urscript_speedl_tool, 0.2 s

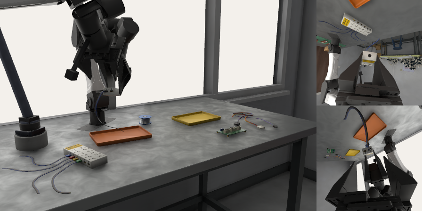R -161 95 807, 12 71 70, -98 -4 21, 75. L -140 154 894, -11 69 -72, 98 -7 -21, 35. Camera 336, 0 22 98, 100 1 0

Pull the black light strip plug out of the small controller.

speedl(in_tool([0.001, 0.000, 0.002, 0.00, 0.00, 0.00]), a=5) # right
rq_move(66) # right
speedl(in_tool([0.000, 0.000, 0.000, 0.00, 0.00, 0.00]), a=5) # left
rq_move(172) # left
